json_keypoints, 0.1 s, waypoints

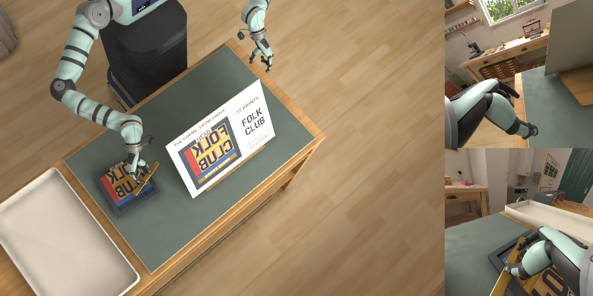R 642 -443 80, 56 18 -81, 29 -96 -1, 17, tips 13 18 104, 13 58 105, 5 37 55. L 576 171 152, 15 -40 -91, -94 -34 0, 41, tips 12 -3 104, 12 -77 105, 5 -36 62. Base. Camera 1149 -613 1814, -23 25 -94, 64 77 6
{"right": {"points": [574.0, -464.3, 177.0, 636.3, -425.3, 80.4, 647.2, -460.7, 80.2], "thumb": [13.0, 18.1, 104.5], "index": [12.8, 58.1, 105.4], "middle": [5.4, 37.5, 54.8]}, "left": {"points": [558.6, 218.6, 260.8, 547.3, 160.6, 152.0, 604.8, 181.4, 152.1], "thumb": [12.2, -2.7, 104.5], "index": [12.2, -76.6, 105.5], "middle": [5.3, -36.3, 62.2]}, "base": [0.0, 0.0, 0.000]}

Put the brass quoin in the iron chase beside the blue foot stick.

{"right": {"points": [582.8, -474.1, 176.1, 650.9, -452.9, 78.9, 654.2, -474.3, 79.0], "thumb": [15.5, 35.8, 99.4], "index": [15.4, 41.1, 100.4], "middle": [5.4, 36.6, 54.8]}, "left": {"points": [558.3, 217.7, 261.0, 547.3, 160.1, 151.9, 604.8, 181.5, 152.0], "thumb": [12.2, -2.4, 104.5], "index": [12.3, -76.8, 105.5], "middle": [5.3, -36.2, 61.6]}, "base": [-0.2, 0.9, 0.000]}
